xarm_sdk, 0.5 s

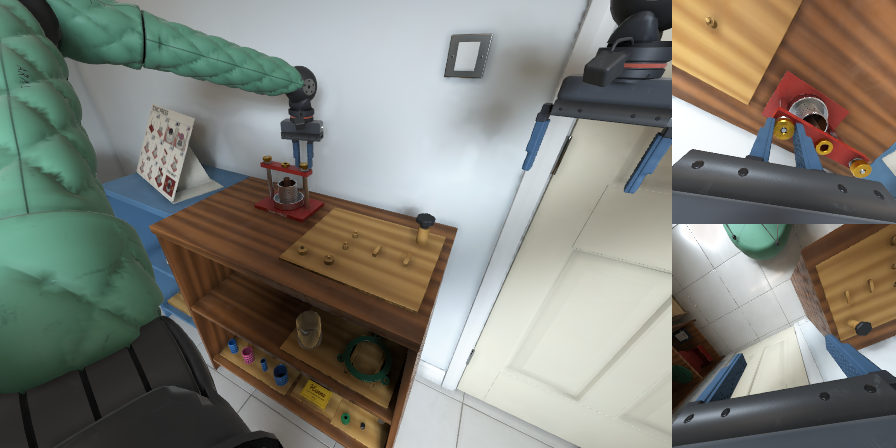R 639 62 1110, 0 0 -100, 0 100 0, 110. L 642 668 972, -2 1 -100, -53 85 2, 27. Camera 126 65 1261, 62 57 -54, 68 -74 0
right.set_servo_cartesian([638.7, 62.1, 1109.6, -179.8, -0.1, -180.0])
right.set_gripper_position(850)
left.set_servo_cartesian([642.4, 668.3, 971.6, 179.1, -0.5, -148.1])
left.set_gripper_position(205)

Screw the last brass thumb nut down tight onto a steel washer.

right.set_servo_cartesian([638.5, 62.4, 1109.7, -179.8, -0.2, -180.0])
left.set_servo_cartesian([643.3, 668.3, 971.5, 180.1, -0.5, -212.4])
left.set_gripper_position(139)
